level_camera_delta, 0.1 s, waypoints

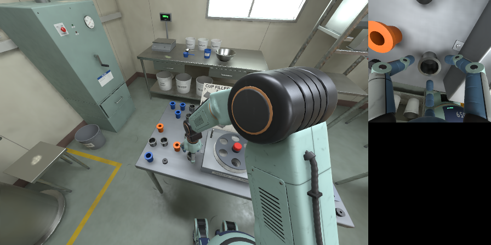R 43 650 333, 0 100 0, 89 0 -46, 71, tips 0 -43 146, 37 22 146, -38 22 146. Base. Camera 706, 0 75 66, 100 0 0

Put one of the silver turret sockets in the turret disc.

R500507499500500500501t500500500i501499500m500500500 B500500500
